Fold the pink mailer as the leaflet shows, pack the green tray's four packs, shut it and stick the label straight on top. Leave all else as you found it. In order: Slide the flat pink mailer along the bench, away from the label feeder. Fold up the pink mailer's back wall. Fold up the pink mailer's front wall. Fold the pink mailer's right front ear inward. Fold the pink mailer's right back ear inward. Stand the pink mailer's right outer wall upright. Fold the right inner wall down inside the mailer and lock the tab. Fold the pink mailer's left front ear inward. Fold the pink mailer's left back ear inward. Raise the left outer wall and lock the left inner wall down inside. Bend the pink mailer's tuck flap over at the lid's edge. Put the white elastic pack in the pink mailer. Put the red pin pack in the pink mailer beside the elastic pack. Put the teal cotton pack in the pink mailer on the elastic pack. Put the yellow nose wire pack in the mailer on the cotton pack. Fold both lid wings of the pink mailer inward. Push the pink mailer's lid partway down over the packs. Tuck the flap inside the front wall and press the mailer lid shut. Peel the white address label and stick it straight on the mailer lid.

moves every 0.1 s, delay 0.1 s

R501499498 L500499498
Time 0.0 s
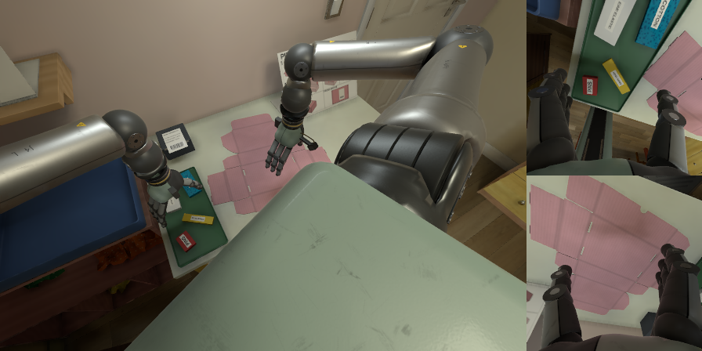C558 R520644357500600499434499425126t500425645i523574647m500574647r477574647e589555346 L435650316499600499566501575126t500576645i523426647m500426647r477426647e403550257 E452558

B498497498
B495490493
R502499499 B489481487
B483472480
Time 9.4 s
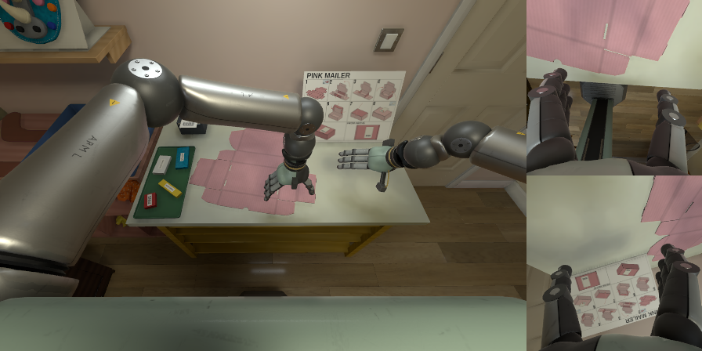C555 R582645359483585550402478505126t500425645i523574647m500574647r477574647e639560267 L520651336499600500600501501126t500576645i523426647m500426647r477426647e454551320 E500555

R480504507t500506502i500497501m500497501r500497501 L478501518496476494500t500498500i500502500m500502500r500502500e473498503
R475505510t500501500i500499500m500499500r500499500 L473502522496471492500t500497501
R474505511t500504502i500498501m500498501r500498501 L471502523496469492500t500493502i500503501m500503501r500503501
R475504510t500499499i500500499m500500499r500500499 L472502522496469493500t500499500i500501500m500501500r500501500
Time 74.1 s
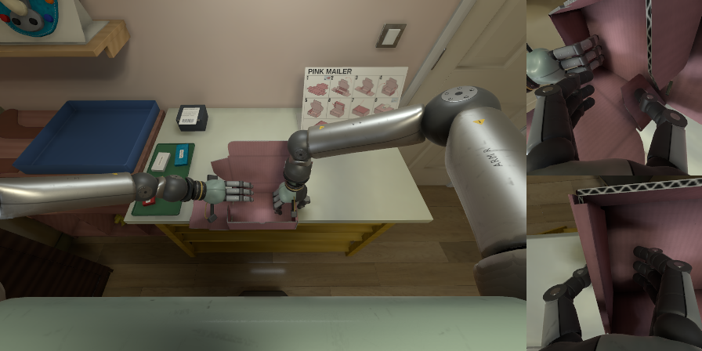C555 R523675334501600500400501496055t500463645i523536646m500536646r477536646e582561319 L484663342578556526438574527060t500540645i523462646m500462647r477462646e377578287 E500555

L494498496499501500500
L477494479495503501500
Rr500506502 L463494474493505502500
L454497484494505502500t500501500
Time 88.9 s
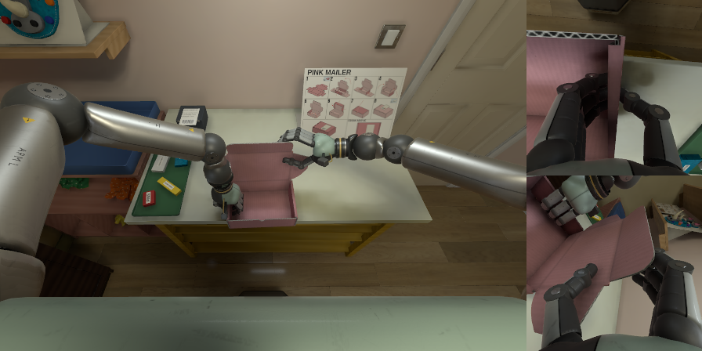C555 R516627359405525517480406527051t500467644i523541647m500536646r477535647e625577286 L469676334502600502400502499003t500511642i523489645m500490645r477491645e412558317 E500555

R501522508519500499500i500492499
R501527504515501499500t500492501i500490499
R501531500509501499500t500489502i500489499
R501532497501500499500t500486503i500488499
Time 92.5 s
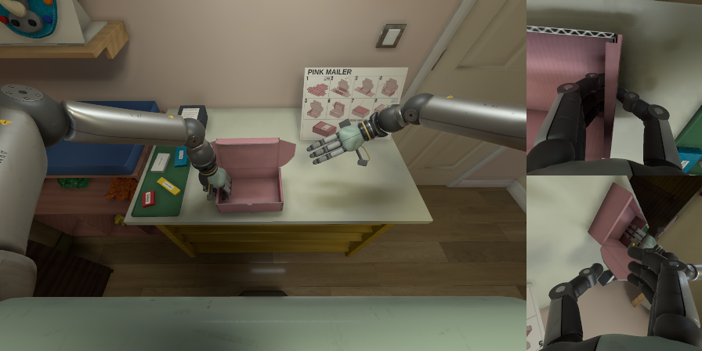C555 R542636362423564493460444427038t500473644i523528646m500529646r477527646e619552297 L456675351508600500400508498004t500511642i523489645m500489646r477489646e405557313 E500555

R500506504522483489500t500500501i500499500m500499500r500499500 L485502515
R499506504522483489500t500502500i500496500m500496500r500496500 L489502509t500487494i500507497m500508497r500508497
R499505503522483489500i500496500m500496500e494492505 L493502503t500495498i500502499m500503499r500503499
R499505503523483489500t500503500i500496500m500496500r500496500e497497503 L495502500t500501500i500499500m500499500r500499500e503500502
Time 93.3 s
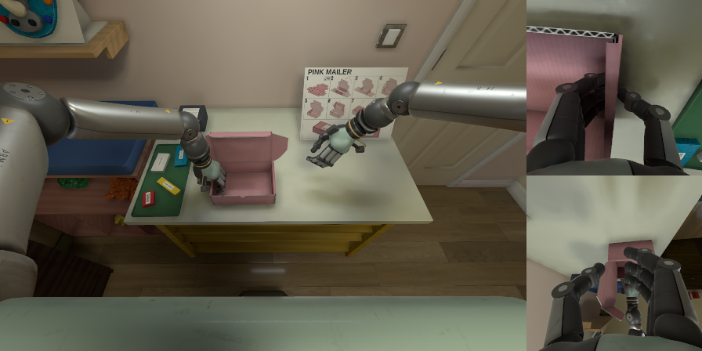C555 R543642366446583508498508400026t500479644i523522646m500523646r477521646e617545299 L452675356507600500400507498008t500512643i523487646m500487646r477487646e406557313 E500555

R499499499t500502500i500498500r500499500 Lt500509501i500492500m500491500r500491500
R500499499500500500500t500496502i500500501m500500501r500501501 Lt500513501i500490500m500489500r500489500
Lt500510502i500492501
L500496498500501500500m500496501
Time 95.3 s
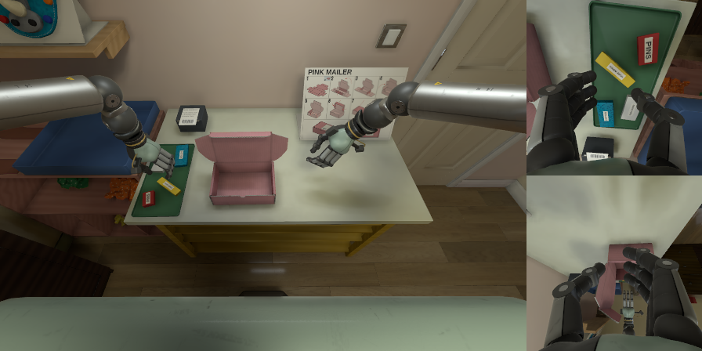C555 R543642366446584508498509400026t500477645i523521647m500521647r477521647e617545299 L403651356501600500400501496052t500535645i523466646m500466646r477466646e379545294 E500555

L476497502t500507500
L493499500500500501500
Lt500503500
hold
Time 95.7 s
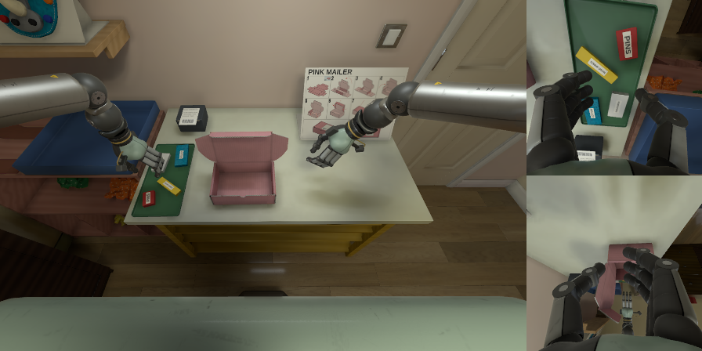C555 R543642366446584508498509400026t500477645i523521647m500521647r477521647e617545299 L396651357500600500400500496064t500541645i523460646m500460646r477460646e379544293 E500555

hold
hold
L500499498
R501499498 L500498497
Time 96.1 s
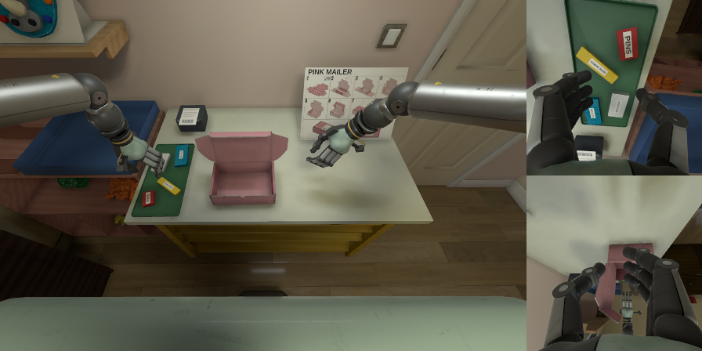C555 R543642366446584508498509400026t500477645i523521647m500521647r477521647e617545299 L397651357500600500400500496065t500542645i523460646m500460646r477460646e378544293 E500555

hold
hold
hold
R500499499 B500501499
B504509494
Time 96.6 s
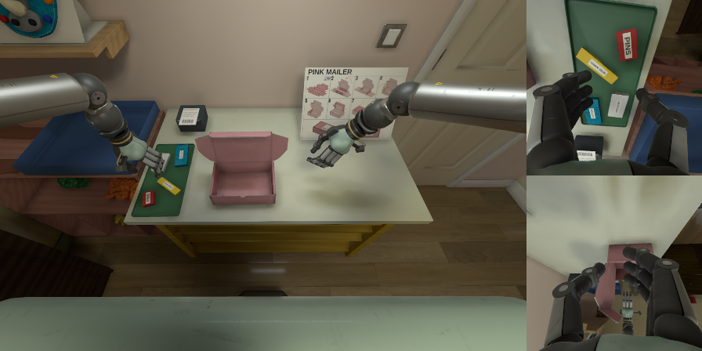C555 R543642366446584508498509400026t500477645i523521647m500521647r477521647e617545299 L396650356500600500400500496065t500542645i523460646m500460646r477460646e378544293 E500555

B511522486
B517535477
B520542473
B519540475
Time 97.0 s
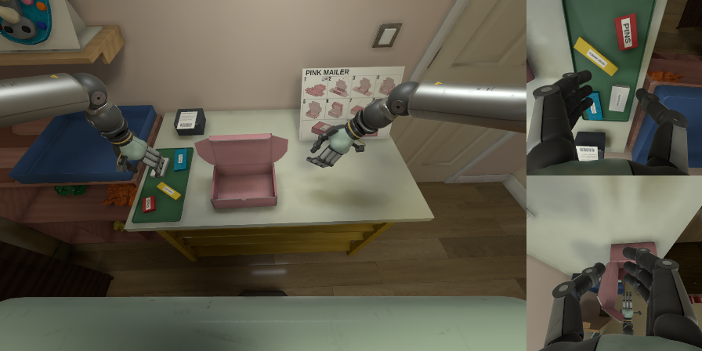C555 R542642366445583508498509400026t500477645i523521647m500521647r477521647e615545301 L395650357500600500400500496065t500542645i523460646m500460646r477460646e376545294 E500555

B515531481
B507515490
hold
L507494496501500501500
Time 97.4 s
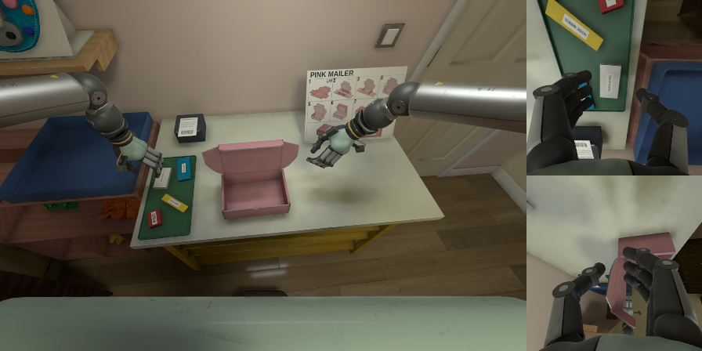C556 R545642365446584508498508400026t500477645i523521647m500521647r477521647e621545297 L398652355501600499400501496065t500542645i523460646m500460646r477460646e381544291 E500555

hold
hold
hold
hold
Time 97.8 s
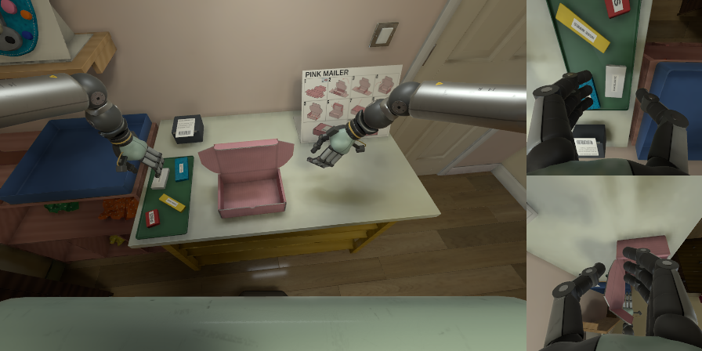C555 R543642366446583508498509400026t500477645i523521647m500521647r477521647e616545300 L396650357500600500400500495065t500542645i523460646m500460646r477460646e377544293 E500555

hold
hold
hold
L501517510t500499500i500501500m500501500r500501500
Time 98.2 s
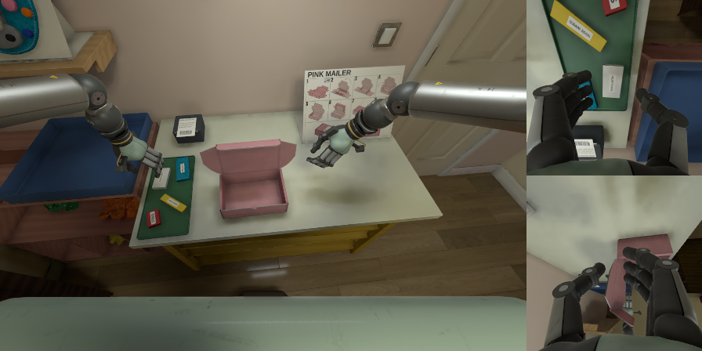C555 R543642365446584508498509400026t500477645i523521647m500521647r477521647e618545299 L397651356500600500400500495065t500542645i523460646m500460646r477460646e378544292 E500555

L500536521t500498500i500502500m500502500r500502500
L500543522t500497500
L500539518t500499500i500501500e524532518
L500534509
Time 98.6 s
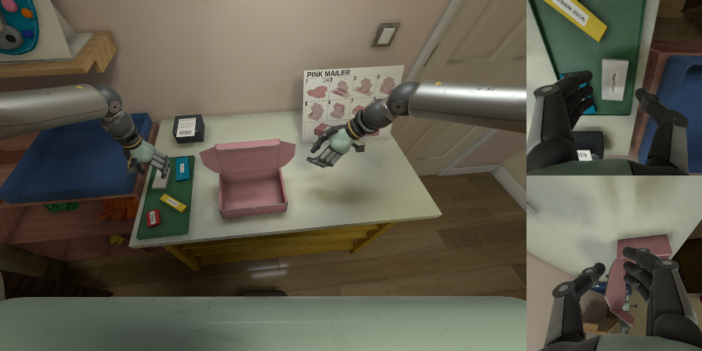C555 R543642366446584508498508400026t500477645i523521647m500521647r477521647e617545299 L396665364500600499400500495062t500541645i523461646m500461646r477461646e388556301 E500555

L500528501
L500515498
L500504498501501500500
Lt500496500i500503500m500503500r500503500
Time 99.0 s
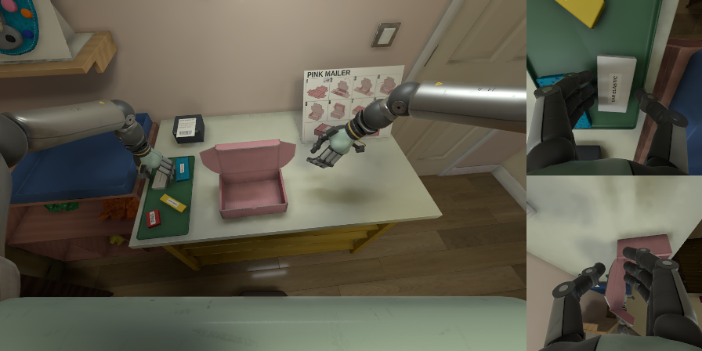C555 R543642366446584508498509400026t500477645i523521647m500521647r477521647e617545299 L396674367499600500400499496062t500541644i523461647m500461646r477461646e390561304 E500555

Lt500493500i500507500m500507500r500507500
Lt500490500i500505500m500505500r500505500
Lt500495501i500505500m500505500r500505500
Lt500496500i500505500m500505500r500505500
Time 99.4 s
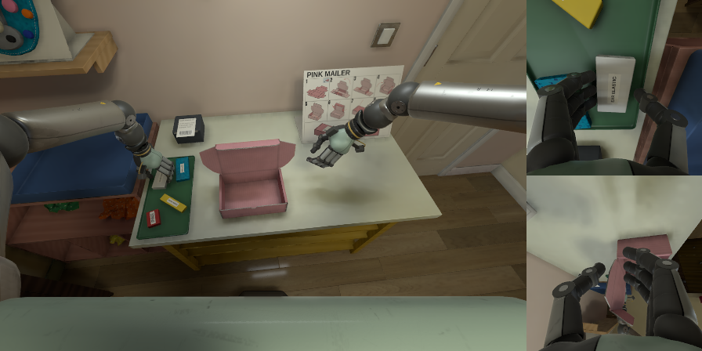C555 R543642366446584508498509400026t500477645i523521647m500521647r477521647e617545299 L396674366499600500400499496054t500537644i523466647m500466646r477466646e390561304 E500555

Lt500499500i500501500m500501500r500501500
Lt500497500i500501500
Lt500493499i500501500m500501500r500501500
Lt500491498i500503499m500503499r500503499
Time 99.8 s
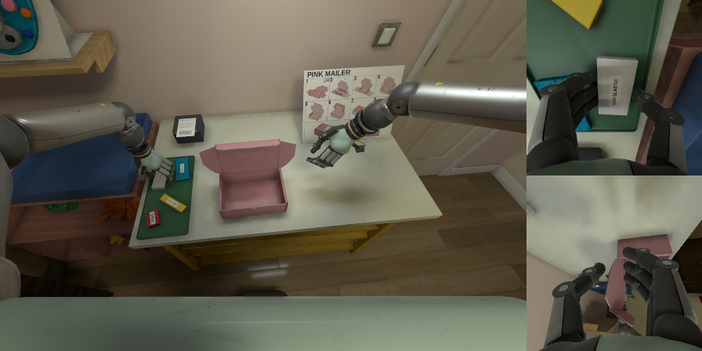C555 R543642365446584508498509400026t500477645i523521647m500521647r477521647e617545299 L396675366500600500400500496049t500534645i523468647m500468646r477468646e390561303 E500555

Lm500504499
Lt500492498i500506499m500506499r500506499
Lt500492499
hold
Lr500504500
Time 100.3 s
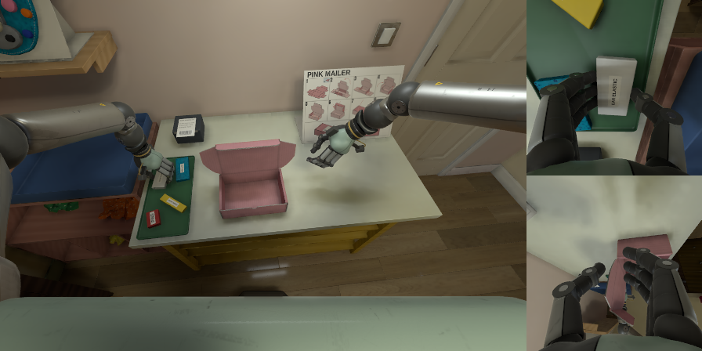C555 R543642365446584508498509400026t500477645i523521647m500521647r477521647e617545299 L396675366500600500400500496046t500532644i523469646m500469646r477469646e390561303 E500555

hold
hold
hold
hold
L499499499
